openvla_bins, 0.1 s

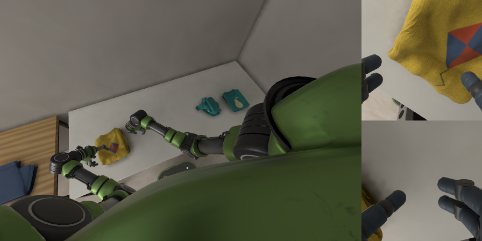R -308 88 888, 0 43 90, 99 -12 6, 35, tips 0 -27 145, 12 26 147, -12 26 147. L -525 234 793, 0 40 92, 52 -78 35, 89, tips 0 54 146, 12 -52 146, -12 -52 147. Base. Camera 964, 0 -43 -90

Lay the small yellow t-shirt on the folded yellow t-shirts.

128 128 128 128 128 128 72 128 128 128 128 128 128 128 128 128 132 129 131 126 134 139 181 128 128 128 128 128 128 128 128 128 128 128 128
